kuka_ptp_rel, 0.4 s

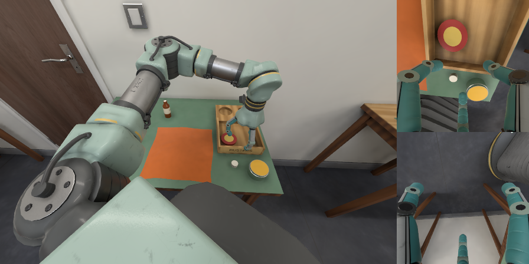R joints 88 70 -67 109 -139 143 74, 412 -411 179, 0 0 -100, 0 100 0, 142, tips 0 -82 147, 71 41 147, -71 41 147. L joints 102 31 -101 105 -113 100 24, 481 128 102, 0 1 -100, 96 -29 0, 81, tips 0 49 147, 42 -24 147, -42 -24 147. Torso joints 267. Base. Head 37 47. Camera 89 47 521, 54 41 -73, 60 -80 0

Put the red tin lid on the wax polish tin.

L: PTP_REL {A1 0.53, A2 2.45, A3 -2.75, A4 -2.14, A5 1.21, A6 -2.60, A7 -19.87}
L: GRIP(85.5)
